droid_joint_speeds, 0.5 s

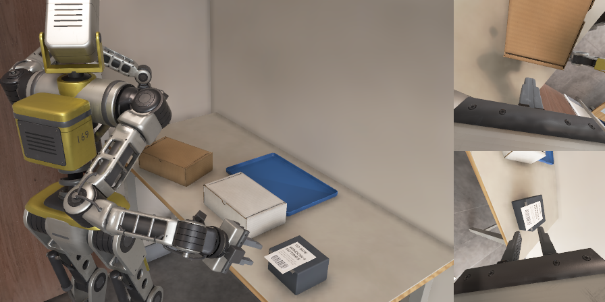R joints -58 -11 95 102 107 -69 -157, -86 -561 149, 68 -44 -59, 50 -32 81, 34. L joints 106 15 -126 85 111 -61 -43, 477 70 140, 0 0 -100, -97 23 0, 0. Torso joints 461. Base. Camera -903 -826 865, 82 33 -46, 38 -92 1

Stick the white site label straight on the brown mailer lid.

[0.26, 0.05, -0.27, -0.20, 0.08, 0.37, -0.34, 0.73, 0.00, 0.00, 0.00, 0.00, 0.00, 0.00, 0.00, 1.00, 0.002, 0.000, 0.000, 0.000]
